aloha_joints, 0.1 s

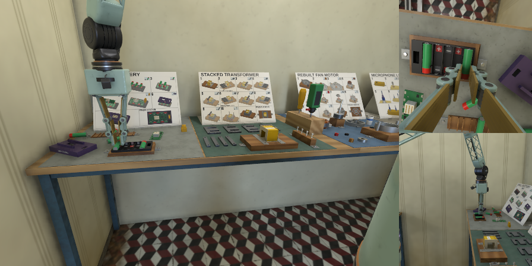R joints -44 56 97 0 27 -135, 624 563 43, 0 0 -100, 1 100 0, 17. Torso joints 226. Base. Camera -56 375 294, 93 -16 -33, -16 -99 1
[-0.760, 0.975, 1.691, -0.005, 0.476, -2.365, 0.10, 0.226, 0.000, 0.000, 0.000]

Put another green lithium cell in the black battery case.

[-0.760, 0.976, 1.691, -0.005, 0.475, -2.365, 0.18, 0.226, 0.000, 0.000, 0.000]
